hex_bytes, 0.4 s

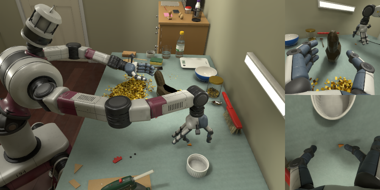R 252 736 649, 13 98 -13, -99 14 7, 75, tips 0 -54 145, 23 103 129, 0 39 141, -23 102 130. L 36 635 1054, 89 11 -45, -45 1 -89, 77, tips 0 48 145, 23 -47 147, 0 -47 147, -23 -47 147. Camera 791, 0 60 80, 100 -1 0

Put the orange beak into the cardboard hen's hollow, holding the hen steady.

76491987D69869E552A0780088C7928008008008007867C380080080080080080080080080061E800800800800800800800800800800800800
